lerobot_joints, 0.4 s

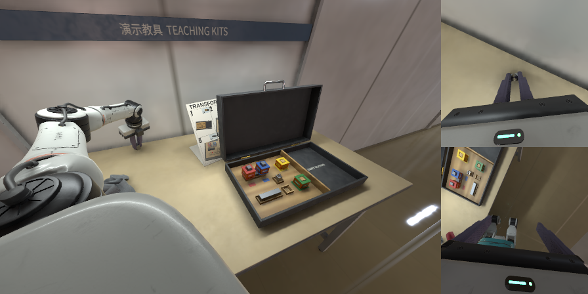R joints 154 11 -129 65 -28 104 -141, 426 -111 1235, 0 0 -100, 0 -100 0, 128. L joints 93 93 -111 48 80 -65 66, 221 879 826, -9 40 -91, 97 24 0, 19. Torso joints 310. Base. Head 49 36. Camera 128 66 1295, 54 61 -58, 75 -66 0
{"right_j1.pos": 153.7, "right_j2.pos": 11.0, "right_j3.pos": -128.8, "right_j4.pos": 65.1, "right_j5.pos": -27.7, "right_j6.pos": 103.8, "right_j7.pos": -140.9, "right_grip.pos": 100, "left_j1.pos": 92.8, "left_j2.pos": 92.5, "left_j3.pos": -110.9, "left_j4.pos": 48.1, "left_j5.pos": 79.6, "left_j6.pos": -64.7, "left_j7.pos": 65.5, "left_grip.pos": 15, "t1.pos": 309.6, "forward.pos": 0.0, "left.pos": 0.0, "turn_left.pos": 0.0, "pan.pos": 48.8, "tilt.pos": 35.5}

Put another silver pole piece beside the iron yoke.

{"right_j1.pos": 153.7, "right_j2.pos": 11.1, "right_j3.pos": -128.8, "right_j4.pos": 65.1, "right_j5.pos": -27.8, "right_j6.pos": 103.8, "right_j7.pos": -140.9, "right_grip.pos": 100, "left_j1.pos": 96.7, "left_j2.pos": 98.6, "left_j3.pos": -100.8, "left_j4.pos": 61.0, "left_j5.pos": 69.0, "left_j6.pos": -76.5, "left_j7.pos": 68.8, "left_grip.pos": 10, "t1.pos": 309.6, "forward.pos": 0.0, "left.pos": 0.0, "turn_left.pos": 0.0, "pan.pos": 48.8, "tilt.pos": 35.5}
